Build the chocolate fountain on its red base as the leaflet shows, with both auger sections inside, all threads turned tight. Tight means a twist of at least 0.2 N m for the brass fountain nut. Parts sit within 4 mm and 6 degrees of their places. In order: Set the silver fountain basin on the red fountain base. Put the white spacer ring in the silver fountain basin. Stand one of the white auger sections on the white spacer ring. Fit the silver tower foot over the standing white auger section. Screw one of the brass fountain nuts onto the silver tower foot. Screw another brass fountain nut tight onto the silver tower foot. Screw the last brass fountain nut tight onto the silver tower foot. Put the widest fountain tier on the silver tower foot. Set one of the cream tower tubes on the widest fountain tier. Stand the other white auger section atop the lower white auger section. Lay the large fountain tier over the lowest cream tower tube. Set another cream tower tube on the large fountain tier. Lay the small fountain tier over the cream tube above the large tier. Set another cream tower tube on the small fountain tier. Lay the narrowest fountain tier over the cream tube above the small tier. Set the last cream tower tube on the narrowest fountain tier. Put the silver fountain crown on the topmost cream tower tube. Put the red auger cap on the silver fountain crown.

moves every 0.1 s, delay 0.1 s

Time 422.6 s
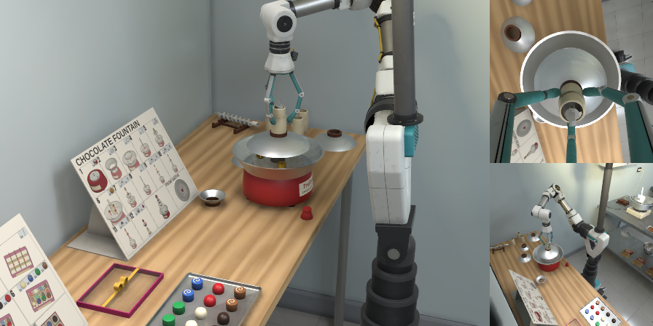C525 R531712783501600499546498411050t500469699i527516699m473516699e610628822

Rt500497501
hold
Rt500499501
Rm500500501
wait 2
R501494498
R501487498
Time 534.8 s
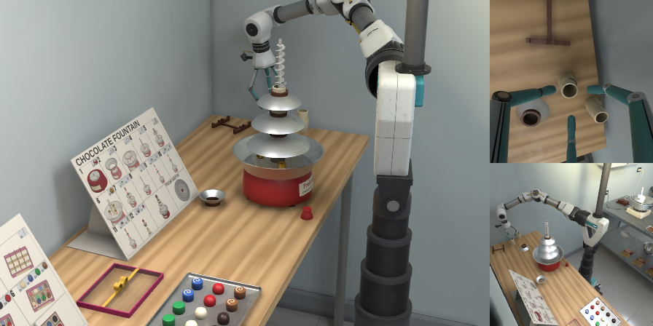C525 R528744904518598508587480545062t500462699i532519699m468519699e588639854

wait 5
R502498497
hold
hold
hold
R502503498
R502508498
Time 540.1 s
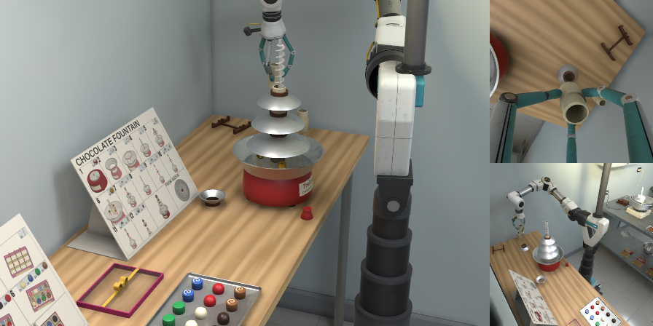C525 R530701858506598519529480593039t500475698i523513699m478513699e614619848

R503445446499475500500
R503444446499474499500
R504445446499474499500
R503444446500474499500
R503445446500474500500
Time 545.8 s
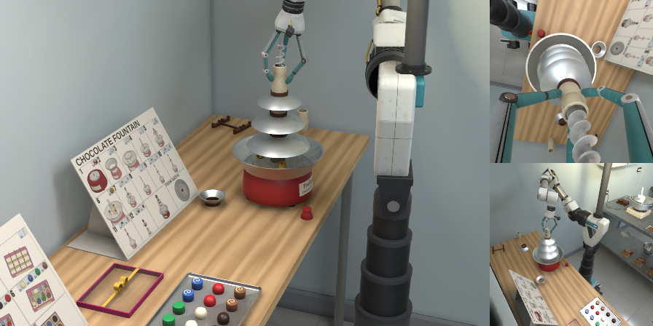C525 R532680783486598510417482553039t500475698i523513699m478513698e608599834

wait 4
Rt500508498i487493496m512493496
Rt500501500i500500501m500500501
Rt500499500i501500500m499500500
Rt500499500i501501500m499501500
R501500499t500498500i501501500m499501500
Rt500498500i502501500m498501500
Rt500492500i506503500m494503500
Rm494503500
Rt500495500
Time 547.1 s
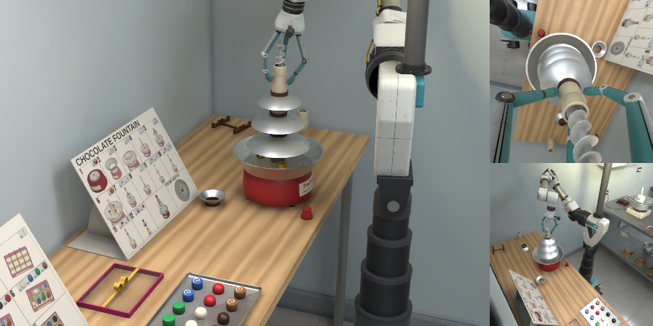C525 R532680783486598510417482553053t500467699i529516699m472516699e608599834

Rt500498501
Rm499501501
hold
Ri501501500
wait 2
R501492498
R501484498
R501469498
R501457498
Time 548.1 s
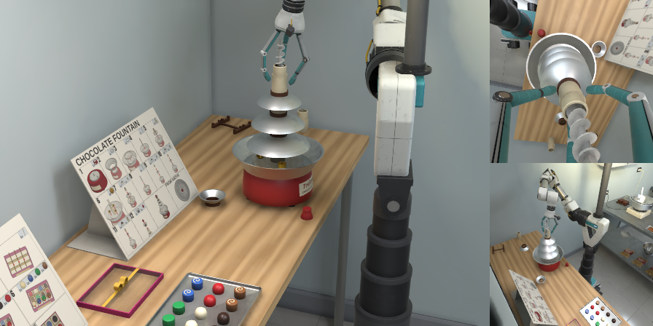C525 R532679783486598510417482553060t500463700i532518699m469518700e608599834

R501446499
R501441498
R501439498
R502442498
R502452498
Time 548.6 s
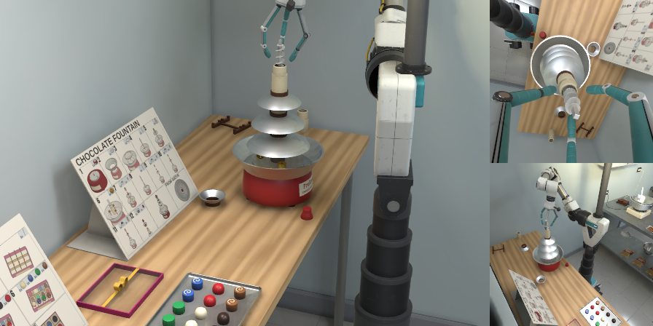C525 R531660783485598510417482553060t500463700i532518699m469518700e611595830

R502464498
R501477498
R501488498
hold
hold
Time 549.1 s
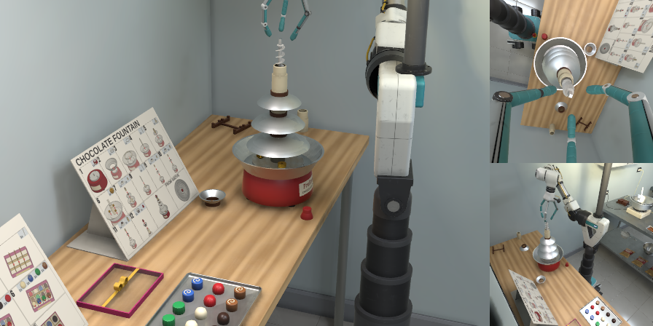C525 R532646783486598510417482553060t500463700i532518699m469518700e612592827

hold
R501495500500502500500t500499500m499500500
R501491502500504500500
R501486506500508501500
R502484510500513501500
R502484515499520501500
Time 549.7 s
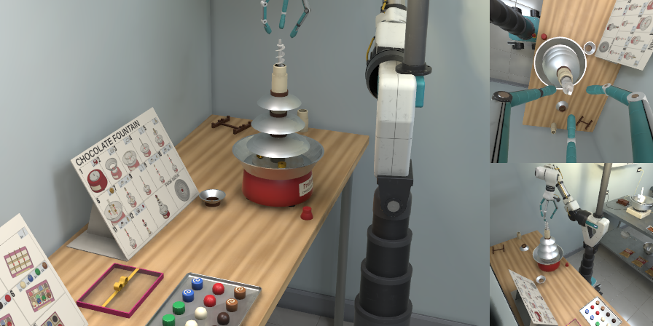C525 R532644784486598511419482556061t500463700i532518699m468518700e613591826

R502485520498525502500
R502489524498529502500
R503493526498531502500
R503498527499532502500e513500497
R502503527499532502500e513500498
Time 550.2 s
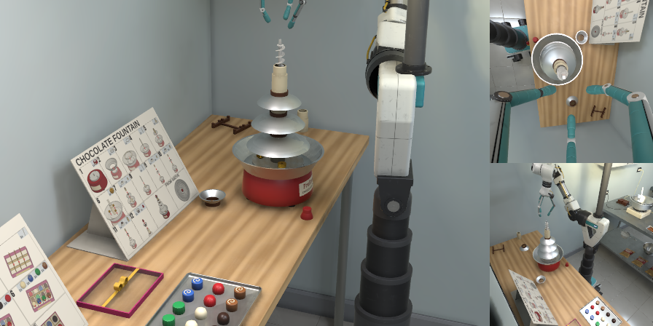C525 R532640792488598512441483579061t500463700i532518699m468518700e616590824

R502508527499532502500
R502512527498532502500
R502515527498532502500
R502517527498532502500e506510510
R503518527499532502500e503515516
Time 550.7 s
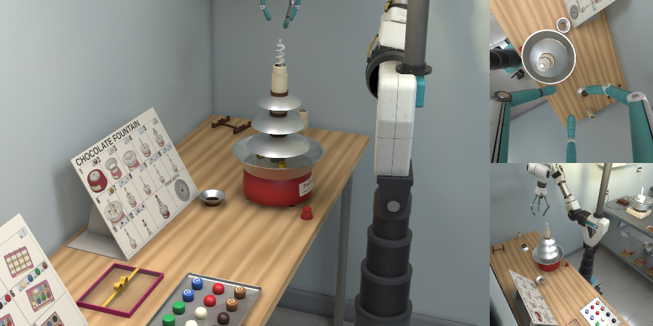C525 R533643803491599514479484597061t500463700i532518699m468518700e620590824

R503520527499532502500
R502521527499532502500
R502522527498532502500
R502526527498532502500
R502530527498532503500
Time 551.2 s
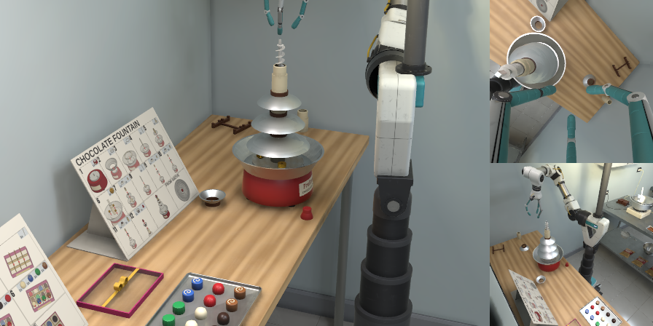C525 R533651814495599515522487597061t500463700i532518699m468518700e621594828

R502536528499532503500
R503541528499532502500
R503546528499532502500
R502548527498532502500
R502550528498532502500e502513512
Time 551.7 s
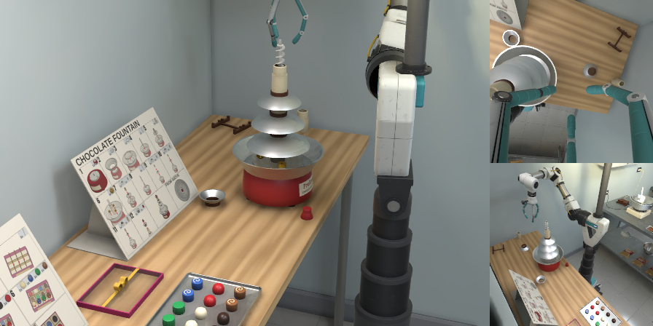C525 R534665825499599514561490579061t500463700i532518699m468518700e623597831

R502550528498532502500e500512511
R503550528499532502500
R503550527499532502500
R503550527499532503500
R503550528498532503500
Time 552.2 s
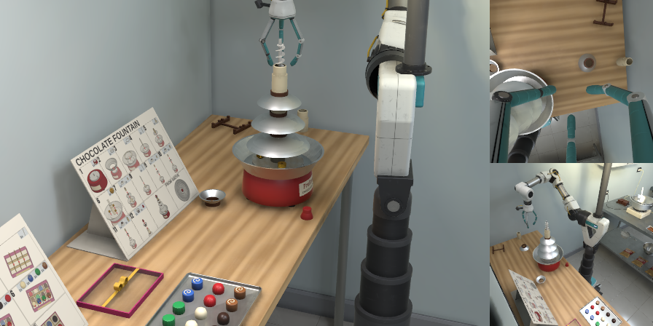C525 R534685836502599511588494546061t500463700i532518699m468518700e622601835

R503550528498532503500
R503550528498532502500
R502551528499532502500
R502550528499532502500
R503550528499532502500e488516513
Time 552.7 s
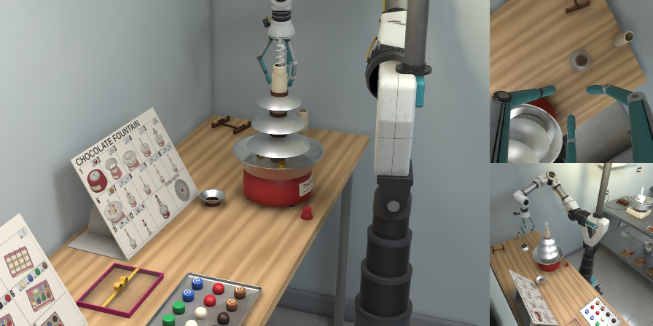C525 R535707849503600507600497501061t500463700i532518699m468518700e618608840

R503550529499532502500e488518514
R503550529499532503500e488520514
R503551528499532503500e488523516
R503550528499532503500e488525516
R503549528498531502500e488527516
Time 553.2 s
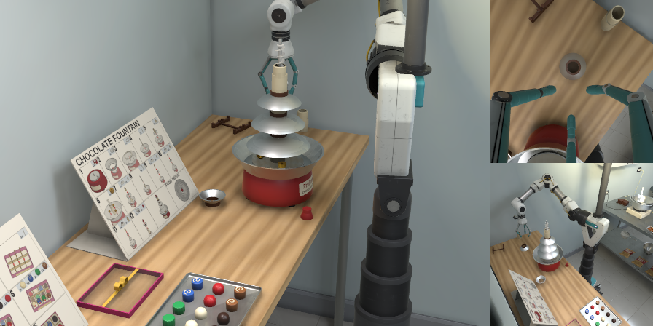C525 R535725859502600504593499463061t500463700i532518699m468518700e614613844

R503546526498529502500e489527515
R503541523499526502500e491526514
R503532517500521502500
R503522512500515502500
R501512506500509501500
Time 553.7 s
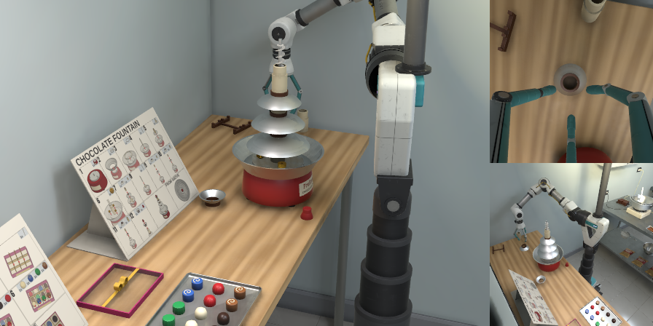C525 R536742869501600500573499432061t500463700i532518699m468518700e610622849

hold
hold
hold
hold
hold
hold
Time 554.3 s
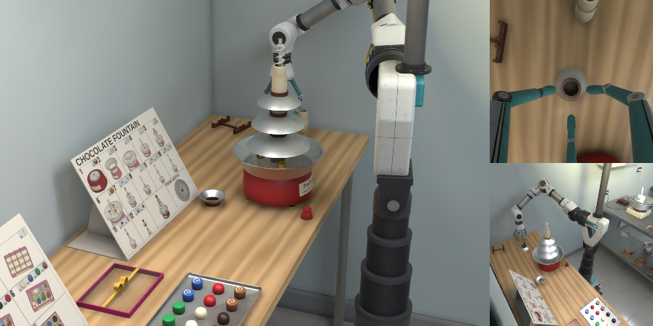C525 R536746870500600500568500426061t500463700i532518699m468518700e609624850

hold
hold
R500497499
hold
hold
R501498498
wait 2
R501503498
R501509498
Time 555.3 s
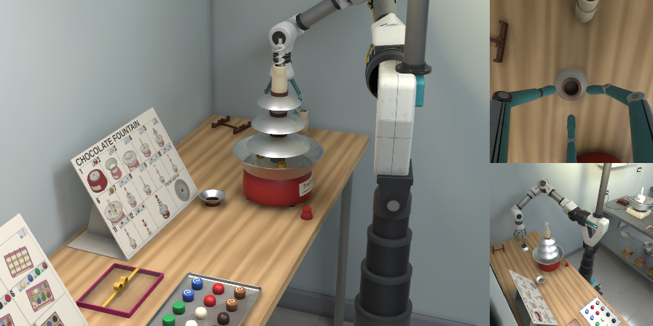C525 R536745870500600500568500426061t500463700i532518699m468518700e609623850

R500519498
R500528498
R501535498
R501537499
R501533499
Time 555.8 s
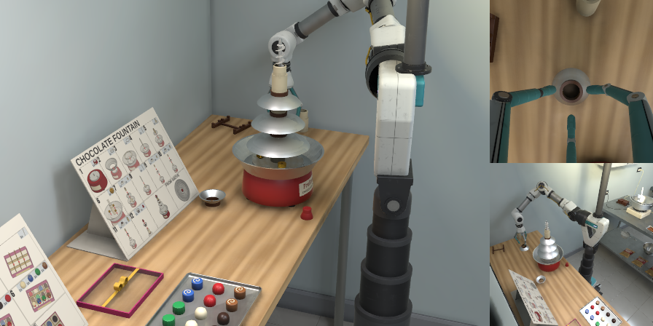C525 R536755870500600500568500426061t500463700i532518699m468518700e607628852

R501528499
R501519498
R501512498
hold
R501502499
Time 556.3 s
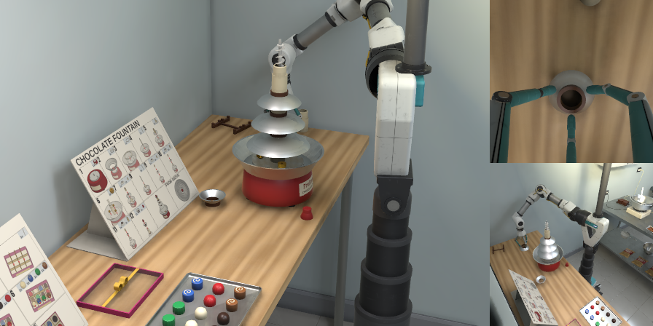C525 R536764870500600500568500426061t500463700i532518699m468518700e605635855

hold
R501499499
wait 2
Rt500506500i496497501m505497500
Rt500511500i491495501m510494500
Rt500504499i495497499m506497498
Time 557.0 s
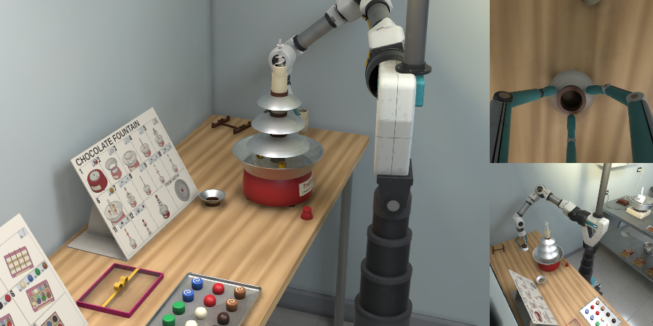C525 R536765870500600500568500426051t500468700i528516700m473516700e605636855

Rt500511497i485492496m515491496
Rt500520494i474485491m526485491
Rt500525493i469482489m531482489
hold
hold
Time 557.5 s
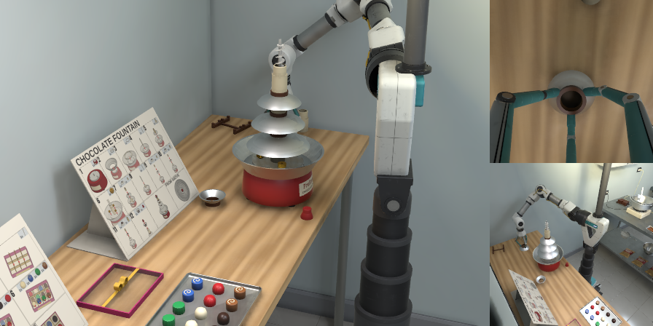C525 R536765870500600500568500426045t500471698i525515699m475514699e605636855

R501494499m531483489
R501489499
R501480498
R501472497500499500500
R501462494500497500500
R501453491500495500500
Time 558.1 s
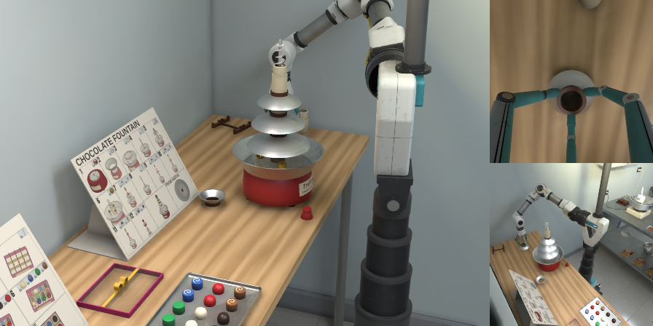C525 R536761870500600500568500426045t500471698i525515699m475514699e606633854

R500445484500491500500
R500439477500487500500
R500435471500483500500
R499432467500480500500
R499431464500478500500
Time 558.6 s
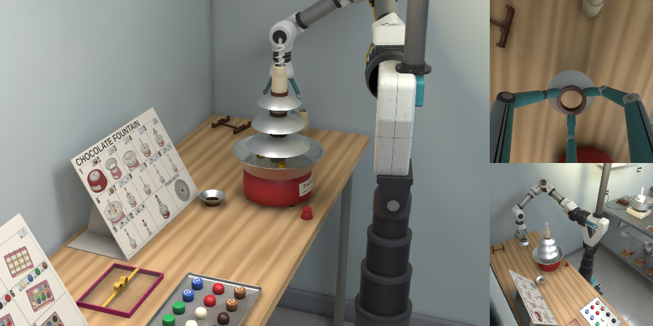C525 R535738863500600500578501437045t500471698i525515699m475514699e613617847

R499430463500477499500
R499430462500477499500
R500430463500477499500
R500431463499477499500
R500431463499477500500e514482483
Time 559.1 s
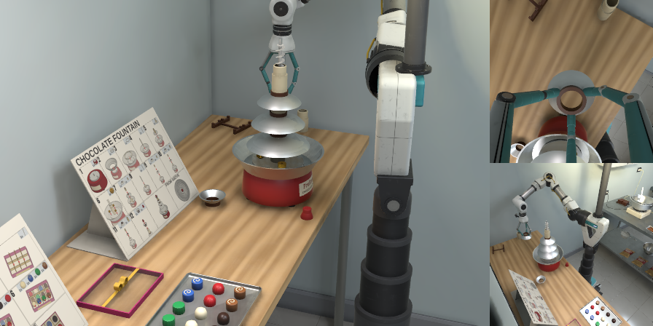C525 R535714851500600501592501461045t500471698i525515699m475514699e618608841

R499431463499477500500e512483484
R499430462500477500500t500522494i471481489e510484484
R499430462500477500500e507486486
R499430462500477500500e505488488
R499430462500478499500e502497497
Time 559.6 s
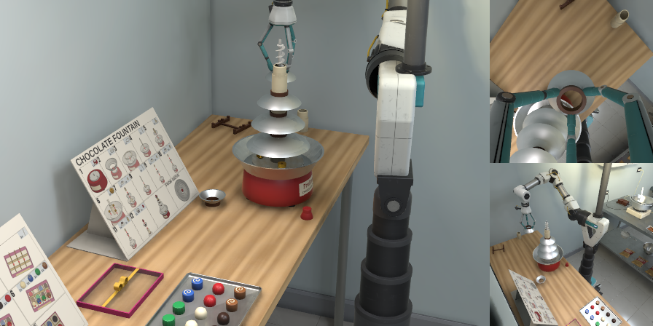C525 R534688837499600501600501490045t500471698i526514699m475514699e623601834

R499430462499478499500
R500431463499478499500
R500431463499477500500
R500432462500477500500
R499435461500476500500
